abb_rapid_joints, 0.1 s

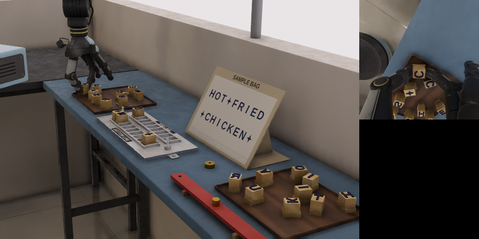R joints -6 47 11 106 -19 26 33, 691 159 43, 4 0 -100, 100 -5 4, 24, tips 0 -26 176, 30 113 167, 0 22 178, -30 113 167. Torso joints 557. Camera -701 -1039 535, 82 47 -33, 50 -87 0
MoveAbsJ [-6.0,47.1,10.9,106.3,-19.4,26.3,33.3], vmax, fine, tool0;
g_MoveTo 24.2;
Set_thumb [0.0,-25.5,175.5];
Set_index [30.3,112.6,166.8];
Set_middle [0.0,22.0,177.8];
Set_ring [-30.3,112.6,166.7];
Set_torso [557.2];

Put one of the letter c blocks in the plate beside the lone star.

MoveAbsJ [-5.4,44.9,11.6,106.9,-18.8,27.9,32.8], vmax, fine, tool0;
g_MoveTo 9.3;
Set_thumb [0.0,-13.1,171.8];
Set_index [30.3,104.6,171.8];
Set_middle [0.0,2.2,171.0];
Set_ring [-30.3,104.6,171.7];
